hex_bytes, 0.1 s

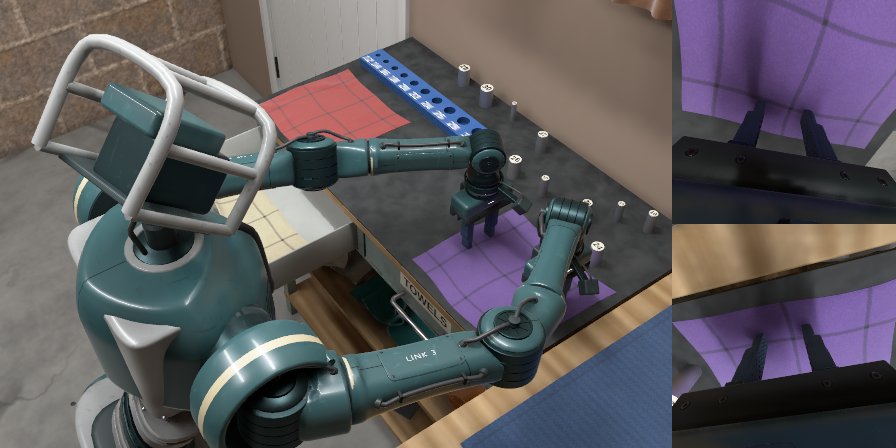R 312 1068 850, -1 100 0, -84 0 -54, 44. L 211 1067 1018, 1 100 0, -84 0 -54, 44. Base. Camera 1884, -4 71 71, 100 6 0

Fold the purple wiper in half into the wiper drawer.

8008008118008008009947FE7FE810800800800991800800800
